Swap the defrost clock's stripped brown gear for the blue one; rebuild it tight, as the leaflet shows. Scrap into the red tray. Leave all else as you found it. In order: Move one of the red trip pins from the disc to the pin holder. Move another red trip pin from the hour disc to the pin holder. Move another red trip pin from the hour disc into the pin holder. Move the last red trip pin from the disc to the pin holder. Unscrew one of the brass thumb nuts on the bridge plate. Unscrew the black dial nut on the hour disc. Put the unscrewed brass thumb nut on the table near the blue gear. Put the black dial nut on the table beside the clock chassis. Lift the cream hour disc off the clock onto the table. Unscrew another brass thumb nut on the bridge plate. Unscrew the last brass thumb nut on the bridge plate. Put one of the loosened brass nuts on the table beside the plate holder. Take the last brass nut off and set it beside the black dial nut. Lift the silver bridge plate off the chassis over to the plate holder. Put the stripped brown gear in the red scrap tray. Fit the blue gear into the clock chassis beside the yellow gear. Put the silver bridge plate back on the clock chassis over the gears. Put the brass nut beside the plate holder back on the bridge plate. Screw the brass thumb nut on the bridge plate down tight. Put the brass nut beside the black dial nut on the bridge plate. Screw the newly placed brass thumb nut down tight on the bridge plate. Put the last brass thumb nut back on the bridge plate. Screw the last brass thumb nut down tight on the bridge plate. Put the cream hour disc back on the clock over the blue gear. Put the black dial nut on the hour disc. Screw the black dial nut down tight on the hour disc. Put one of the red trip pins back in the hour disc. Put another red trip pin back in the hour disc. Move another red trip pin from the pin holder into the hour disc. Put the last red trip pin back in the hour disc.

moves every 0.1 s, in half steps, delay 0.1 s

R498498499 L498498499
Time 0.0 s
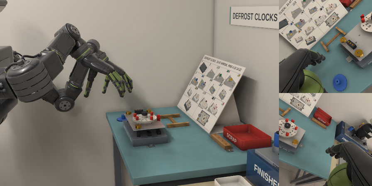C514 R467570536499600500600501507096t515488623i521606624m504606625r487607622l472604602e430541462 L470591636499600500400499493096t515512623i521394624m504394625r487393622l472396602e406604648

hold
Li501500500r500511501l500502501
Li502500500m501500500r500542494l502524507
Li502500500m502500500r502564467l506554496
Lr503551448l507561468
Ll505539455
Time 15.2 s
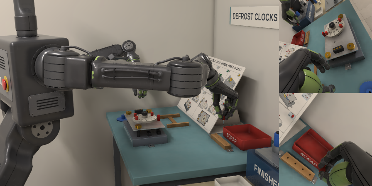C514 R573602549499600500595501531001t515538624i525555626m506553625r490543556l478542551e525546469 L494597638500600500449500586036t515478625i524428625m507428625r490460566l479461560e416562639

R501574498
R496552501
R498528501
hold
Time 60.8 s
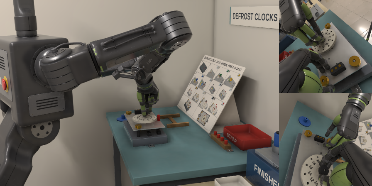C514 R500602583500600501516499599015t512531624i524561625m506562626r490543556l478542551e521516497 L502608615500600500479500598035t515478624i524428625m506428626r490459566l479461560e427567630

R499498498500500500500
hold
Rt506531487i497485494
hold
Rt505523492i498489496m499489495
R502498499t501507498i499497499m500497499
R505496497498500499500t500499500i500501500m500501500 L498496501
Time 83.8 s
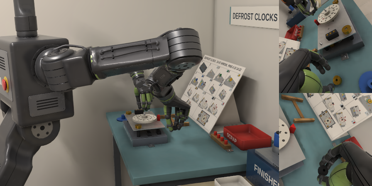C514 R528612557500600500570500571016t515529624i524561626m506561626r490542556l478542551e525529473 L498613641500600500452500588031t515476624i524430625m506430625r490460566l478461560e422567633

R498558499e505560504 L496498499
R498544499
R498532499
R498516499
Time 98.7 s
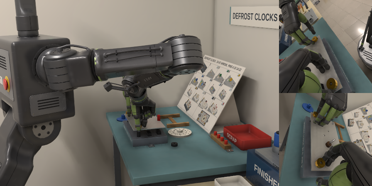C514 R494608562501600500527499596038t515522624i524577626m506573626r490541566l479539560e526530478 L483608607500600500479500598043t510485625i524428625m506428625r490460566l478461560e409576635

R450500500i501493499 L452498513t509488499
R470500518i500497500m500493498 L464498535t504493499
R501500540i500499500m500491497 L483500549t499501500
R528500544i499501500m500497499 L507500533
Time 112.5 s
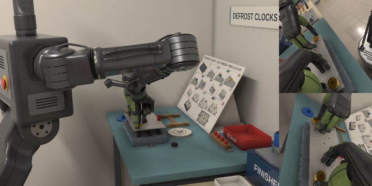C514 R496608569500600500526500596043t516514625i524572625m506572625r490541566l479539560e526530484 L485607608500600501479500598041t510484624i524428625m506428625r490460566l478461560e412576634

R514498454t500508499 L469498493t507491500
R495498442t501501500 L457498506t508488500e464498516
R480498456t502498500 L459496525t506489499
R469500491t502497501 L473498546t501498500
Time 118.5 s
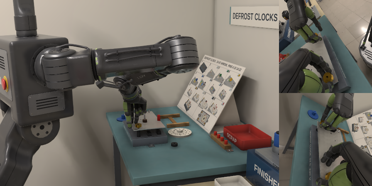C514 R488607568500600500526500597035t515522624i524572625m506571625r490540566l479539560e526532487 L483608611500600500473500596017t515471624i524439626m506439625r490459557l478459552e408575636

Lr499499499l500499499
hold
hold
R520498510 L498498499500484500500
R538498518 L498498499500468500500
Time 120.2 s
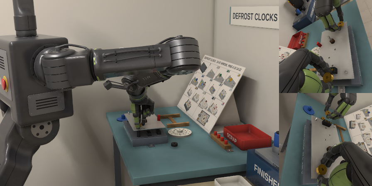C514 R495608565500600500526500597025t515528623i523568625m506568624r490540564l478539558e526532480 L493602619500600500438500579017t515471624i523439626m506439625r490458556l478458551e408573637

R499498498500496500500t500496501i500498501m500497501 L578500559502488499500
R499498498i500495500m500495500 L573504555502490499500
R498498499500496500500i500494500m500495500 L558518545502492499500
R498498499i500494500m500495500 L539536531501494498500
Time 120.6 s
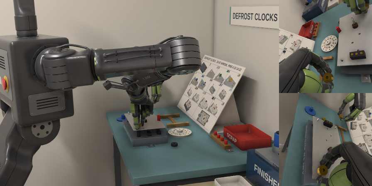C514 R495608565500600500524500597023t515525625i523564626m506563625r490540566l478539559e526532480 L510603632500600500433500574017t515471624i523439626m506439625r490458556l478458551e424567632

R499498498501498498500i500499500m500495500 L520550517
R497498497500496500500m500495500 L508556507
R497498497500496500500t500507499i499495499m500498499r500500499 L502560501
Rt501514497i499491497m500496497r500500497l500500498 L499558498
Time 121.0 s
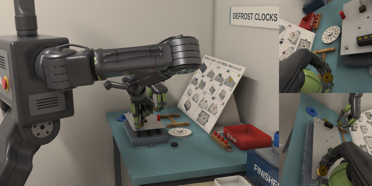C514 R495608566500600500521500598021t515524625i524562626m506559626r490540566l478539559e526531480 L514615635500600499431500573017t515471624i523439626m506439625r490458556l478458551e431566627

R497500497500498500500t501519495i499489496m500493495l501500497 L497548497
Rt501516495r500500497 L497534497
Rt502516496i498489497m499491497r500500497l501501497 L499516498
Rr500500497
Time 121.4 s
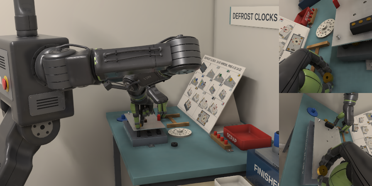C514 R495608565500600500520500598016t514528624i525560625m507559625r490540563l479539557e526531480 L514625635500600499431501573017t515471624i523439626m506440625r490458556l478458551e433570624

Rt502514497m499492497r500500497l500500498 L496500499t501484495m500506497r500499499
Rt503515496i498488496m500491496r500500497l500500498
Rt502512497i498491497m500494497 Lt501488496i499507497m500505498r500499500
R499498498t501504499i499497499m500498499r500500501l500501500 L496500499502498501500t500496499i500503499m500502499r500500501
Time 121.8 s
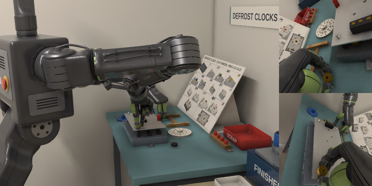C514 R495608566500600500520500598016t515528624i525560626m506559625r490540559l479540553e526531480 L514625635500600500431501573017t514471624i524439626m506439625r490457556l478458551e433570624

R499498498500498500500t500499500i500501500m500501500l500500501 Lt500501500i500499500m500499500
R499498498500496500500t500497500i500503500m500503500 L496498499500496500500t500503500i500496500m500497500r500501500
R499496498500496500500t500495500i500505500m500505500 Lt501504500i499494500m500495500
Rt500491500i500512499m500513500r500500502l500500502 L496498499500496500500t501506500i500490500m500492500r500502504l500502503
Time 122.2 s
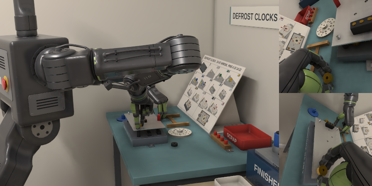C514 R495608565500600500519500598021t515526624i525563626m506562625r490540561l479540554e526531479 L514625635500600500430500571021t514473624i524437625m506437625r490458556l478458551e432570624

R502496499t500495500i499510499m500511500 L498494499t501508500i500489500m500492500l500501503
R524498497500508500500t500499500i499505499m500506500r500500502 L498480499t501512500i500486499m500491500l500501503
R543498490500518500500r500500502l500500502e500492479 L499460498t500506500i500492499r500500505l501502504
R526498470500514500500r500500502 L497432497t500501500i500498500r500500505
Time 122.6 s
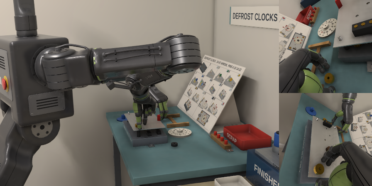C514 R498608565500600500522500598037t515521624i524573625m506572626r490540563l478540556e526530478 L514622635500600500429500570044t515484624i523423625m506427625r490459560l478459554e431570625

R494496457i500499500r500500502l500500502 L493410496i500502501l501501503e491468524
R474498475r500500502 L485408487498504499500i500503501r500500502
R465498504 L475422478494512498500t500499500l500500502
R459498517l501499501 L470450474489522495500r500500501
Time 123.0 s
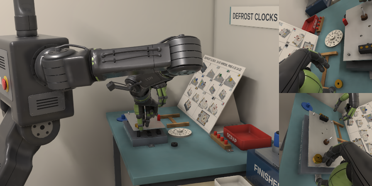C514 R498608560500600500527500596037t515521624i522575626m506572625r490540565l478540558e526530474 L512603632501600499432502573043t515483624i523424626m506425625r490460565l479461558e427565631

R448500514 L466476473484528491500
R449500503i501492500 L460492467482532490500
R454500501i500493499 L458496460484534491500
R476500518i500498500m501492498 L457496456484534491500
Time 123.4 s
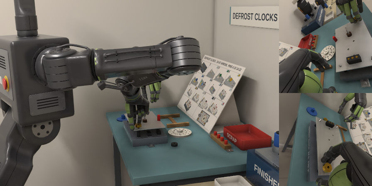C514 R489607562500600500526500596039t515521624i524572626m506579627r490540566l479539559e526532479 L506600627506599488448514584043t515482624i523425626m506425625r490460566l478461559e424567632

R502500540i500501500m500492498 L458498458483534493500
R527498544m500498499 L463500464483532493500
R539498531 L466502467485528493500
R535498508m500502501 L473500473489522495500
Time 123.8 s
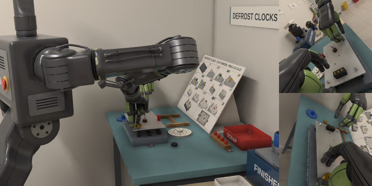C514 R491608570500600500526500596034t515521624i524572625m506570625r490540566l479539559e526532486 L497600618507596474471527592043t515482624i523425626m506425625r490460566l478461559e421572631

R525498493 L480498482493514496500
R526498491t494504500 L491498489496508499500
R531498495t493507499
R530498482t495511499
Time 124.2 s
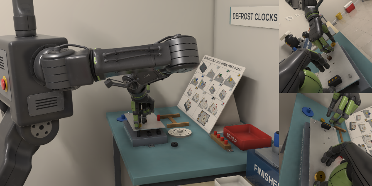C514 R496608569500600500526500597043t516514625i524572625m506572626r490540566l479539559e526531484 L494600614507595469481532593043t515482624i523425626m506425625r490460566l478461559e420574630

R524498468t499511499
R512498472t501503500
Rt502499500 L495496496
Rt502497500
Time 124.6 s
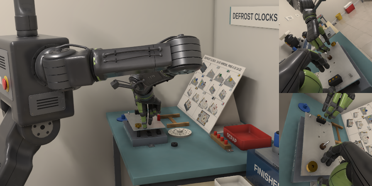C514 R502608565500600500526500597032t513525624i524572625m506572626r490540566l479539559e526530476 L494600614507595469481532593043t515482624i523425626m506425625r490460566l478461559e421574630

hold
R497498495
R491498474e500494479
R484498457
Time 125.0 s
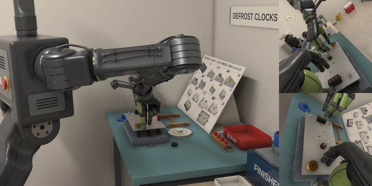C514 R501608562500600500526500597035t515522624i524572625m506572626r490540566l479539559e526530474 L494600615507595469480532593043t515482624i523425626m506425625r490460566l478461559e421574630

R474498475
R466500502
R457500516
R448500514i501496499
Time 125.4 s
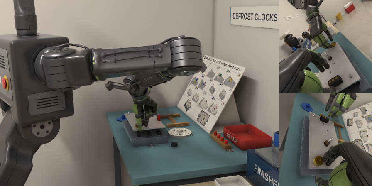C514 R497607560500600500527500596038t515522624i523578626m506572626r490540566l479539559e526531474 L494600614507595469480532593043t515482624i523425626m506425625r490460566l478461559e421574630

R451500504i500491499
R454500501i499493499m500496499
R478500518i500499500m500492498
R503500539m500496498
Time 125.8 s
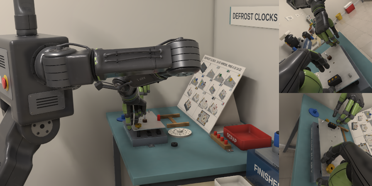C514 R487608563500600500526500597035t515522624i524570625m506574626r490540566l479539559e526533481 L494600615507595469481532593043t515482624i523425626m506425625r490460566l478461559e420574630

R519500527t501505499i500499500m500499499
R524500503t501511498i499495499m500497499r500501498l500500498
R527500487t500502500i500499500m500499500r499500500l500500501
R526498485t500505500i500498500m500496500r500501498l500500499
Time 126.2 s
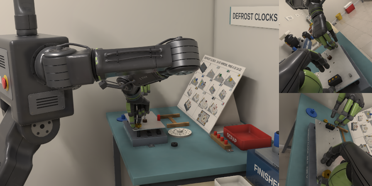C514 R492608566500600500526500597025t516529623i523568625m506570624r490540565l479539558e526533483 L494600615507595469481532593043t515482624i523425626m506425625r490460566l478461559e421574630

R517498491t499495501i501498501m500497501r500500501l500500501
R505500497500498500500r500500501
R500500500500496500500i500496501m500496501
R498498499i500495500m500495500
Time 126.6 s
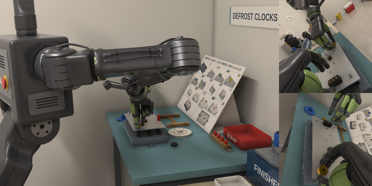C514 R495608565499600500525500597027t515524624i524566626m506567625r490540566l479539559e526532480 L494600614507595469480532593043t515482624i523425626m506425625r490460566l478461559e421574630

R496496499501496498500i500494500m500495500
Ri500493500m500495500
R499498498500498500500i500498499m500495500
R499500498500496500500i499499499m500495500
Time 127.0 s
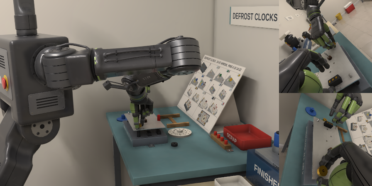C514 R495608566500600500523500597022t515524624i524561626m506561626r490540566l479539559e526532480 L494600614507595469481532593043t515482624i523425626m506425625r490460566l478461559e421574630

R499500498t500502500i499495499m500499499
R499498498500498500500t501509499i499492499m500497498r500500499l500500499
Rt501515497i498489497m500494497r500500497l501500497
Rt501516496i498488496m500493497
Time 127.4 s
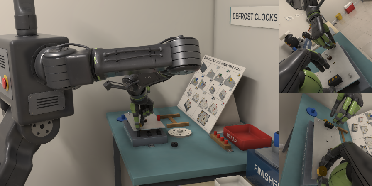C514 R495608566500600500521500598018t515527624i524560626m506559625r490540565l479539558e526532480 L494600615507595469481532593043t515482624i523425626m506425625r490460566l478461559e420574630

Rt502516496i497486496m499491497r500500497
Rr500500497l501500497
Rt502512497i498490497m500494498r500500498l500500498
R497498497500498500500t500504499i500497499m501499499r500500501l500500501
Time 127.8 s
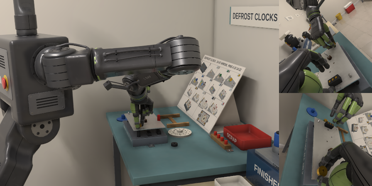C514 R495608566500600500521500598016t515527624i524559627m506558625r490540561l479539555e526532480 L494600615507595469481532593043t515482624i523425626m506425625r490460566l478461559e420574630

R497498495500496500500t500499500i500502500m501502500e497494503
Rt500497500i500504500m500504500e501490498
R499498498500496500500t500495500i499505499m500505499
Rt500492500i500513498m500512499r500500502l500500501
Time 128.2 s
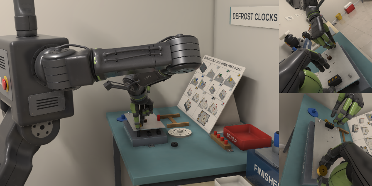C514 R495608565500600500518500598024t515524624i525563627m507562625r490540563l479539557e526530480 L494600614507595469481532593043t515482624i523425626m506425625r490460566l478461559e421574630

R502498499t500497500i499511499l500500502
R525494495500508500500i499507499m500507500r500500502
R541494487500518500500i499500500m500501501r500500502l500500502
R524498468500514500500
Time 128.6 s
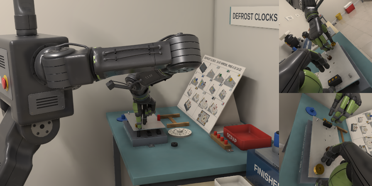C514 R498608565500600500522500598037t515521624i524573625m507572625r490540565l479539559e526530478 L494600614507595469481532593043t515482624i523425626m506425625r490460566l478461559e421574630

R494498457
R476498476t500501500
R468498503
R457498516500500500500
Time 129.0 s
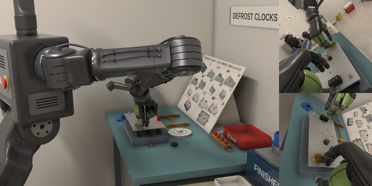C514 R498607559500600500527500596036t515521624i522573626m507572625r490540566l479539560e526531472 L494600614507595469481532593043t515482624i523425626m506425625r490460566l478461559e421574630

R448500514
R448500505i501491499
R452500500i500492499m500496499
R476500518i500498500m499492498
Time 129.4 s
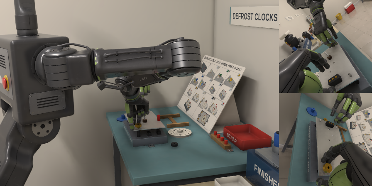C514 R488607562500600500526500596036t515522624i524571625m507576626r490540566l479539560e526533481 L494600615507595469481532593043t515482624i523425626m506425625r490460566l478461559e420574630

R505500539i500501500m499493498
R527498544m500499499e499486525
R539496531m500501500e498484508
R533496508e498492491
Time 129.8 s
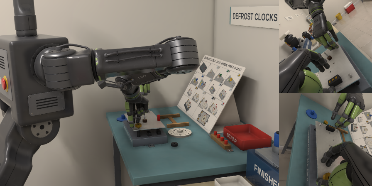C514 R491608569500600500526500596034t515522624i524571625m506571624r490540566l479539560e526532486 L494600614507595469481532593043t515482624i523425626m506425625r490460566l478461559e421574630

R525496493t499501500m500501501e501494482 Le499492504
R526498491t496505499
R528498496t496507499
R528500483t496510499
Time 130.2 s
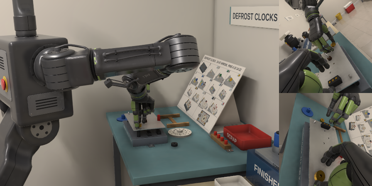C514 R498608569500600500526500596040t514516625i524572625m506572625r490540566l479539560e526531483 L494600614507595469481532593043t515482624i523425626m506425625r490460566l478461559e420573631

R524498470t500504500m500499500
R499498475t501504500i500497500m500496499r500500499l500500499
R476500489t502509498i499494499m500493498r500500497l501500498
R466502500t501503500i500499500m500499500r500501500l501500500
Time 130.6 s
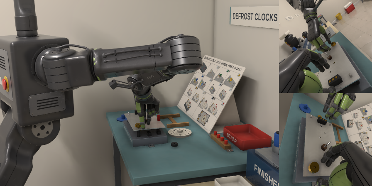C514 R499608565500600500526500596032t514523624i524570625m506570625r490540566l478539559e526530477 L494600614507595469481532593043t515482624i523425626m506425625r490460566l478461559e420573631

R469502505t501507499i500498500m500497500r500501499l500500499
R480500502500498500500t500500501i500497501m500497501r500500502l500500501
Rt500502501
R498498499500498500500t500497500i500496500m500496500
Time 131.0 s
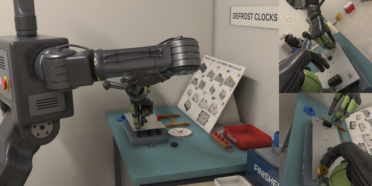C514 R494608565500600500525500597022t515528624i523565626m506565625r490540566l479539559e526532480 L494600615507595469480532593043t515482624i523425626m506425625r490460566l478461559e420573631

R498498499500496500500t500497500i500494500m500495500
Ri500494500m500495500
R501498498500498500500i500497500m500501500
R499498498500496500500t501507499i500497499m500498499r500500499
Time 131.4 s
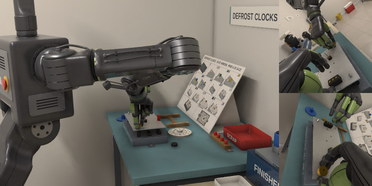C514 R494608566500600500523500597021t515525624i524562626m506562626r490540566l479539559e526532480 L494600615507595469481532593043t515482624i523425626m506425625r490460566l478461559e420573631

Rt501514497i499495497m500495497r500500497l500500498
R499498498500498500500l501500497
R499498498500496500500i499493498m500494498r500500497
Rr500500497l501501497
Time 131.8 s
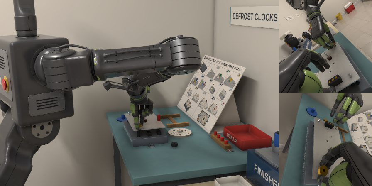C514 R494608565500600500521500598018t515529624i524562625m506561625r491540564l479539557e526531480 L494600614507595469481532593043t515482624i523425626m506425625r490460566l478461559e420573631

hold
Rt501511498m499493498r500500497l500500498
Rt502512497m499493497r500500497l500500498
R499498498500498500500i498493498l500500498
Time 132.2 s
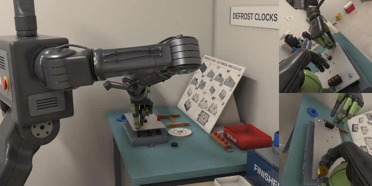C514 R494608565500600500520500598017t515529624i524561626m506561625r491540560l479540554e526531480 L494600614507595469481532593043t515482624i523425626m506425625r490460566l478461559e420573631

R499498498500484500500t502513496r499501497l500501498
R499498498500470500500i498492497
R499498498500462500500t501514496m500493497l500501499
R499496498500462500500t501515496i499490497m500492497r500501499l500501499e493458508
